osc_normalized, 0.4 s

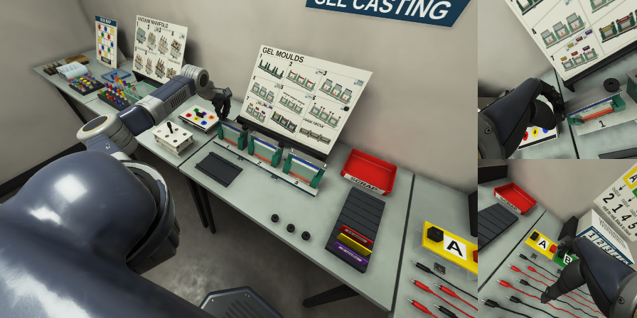R 452 -360 203, 0 0 -100, 100 0 0, 96, tips 15 -12 123, 21 106 124, 4 106 125, -13 107 122, -28 104 102. L 588 506 132, 0 0 -100, -99 -14 0, 14, tips 18 -32 124, 24 -59 125, 6 -63 125, -10 -43 56, -22 -42 51. Base. Head 37 49. Camera 95 47 616, 52 40 -75, 60 -80 0

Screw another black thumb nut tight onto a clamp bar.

[0.000, 0.000, 0.000, 0.000, 0.000, 0.000, -1.00, 0.000, 0.000, 0.000, 0.000, 0.000, 0.000, 0.000, 0.000, 0.000, 0.000, 0.000, 0.000, 0.000, 0.000, 0.000, -0.003, -0.010, -0.005, -0.002, 0.001, 0.005, 0.99, -0.006, 0.000, -0.006, 0.000, 0.000, 0.000, 0.001, -0.001, -0.006, 0.000, 0.000, 0.000, 0.000, 0.000, 0.000, 0.000, 0.000, 0.000, 0.000, 0.000]
